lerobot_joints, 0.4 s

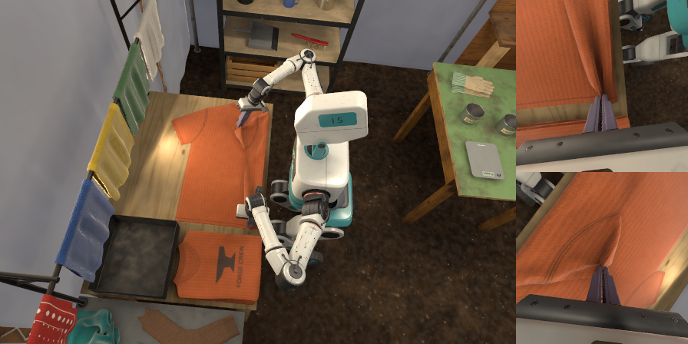R joints 119 79 -109 131 -88 71 -69, 412 -269 840, 35 21 -91, 79 47 40, 3. L joints 138 66 -125 138 -73 83 -24, 307 256 837, 5 0 -100, -100 -1 -5, 3. Torso joints 199. Base. Camera 306 747 2304, -1 -46 -89, -99 -9 6
{"right_j1.pos": 118.7, "right_j2.pos": 79.5, "right_j3.pos": -108.9, "right_j4.pos": 131.0, "right_j5.pos": -88.4, "right_j6.pos": 71.3, "right_j7.pos": -68.6, "right_grip.pos": 3, "left_j1.pos": 138.3, "left_j2.pos": 66.3, "left_j3.pos": -124.8, "left_j4.pos": 138.1, "left_j5.pos": -72.8, "left_j6.pos": 83.2, "left_j7.pos": -23.9, "left_grip.pos": 3, "t1.pos": 198.8, "forward.pos": 0.0, "left.pos": 0.0, "turn_left.pos": 0.0}

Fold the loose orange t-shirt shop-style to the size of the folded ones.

{"right_j1.pos": 118.6, "right_j2.pos": 77.7, "right_j3.pos": -108.9, "right_j4.pos": 130.2, "right_j5.pos": -88.1, "right_j6.pos": 72.0, "right_j7.pos": -67.8, "right_grip.pos": 12, "left_j1.pos": 138.3, "left_j2.pos": 66.6, "left_j3.pos": -124.8, "left_j4.pos": 138.0, "left_j5.pos": -73.1, "left_j6.pos": 83.2, "left_j7.pos": -24.2, "left_grip.pos": 12, "t1.pos": 198.8, "forward.pos": 0.1, "left.pos": 0.0, "turn_left.pos": 0.0}
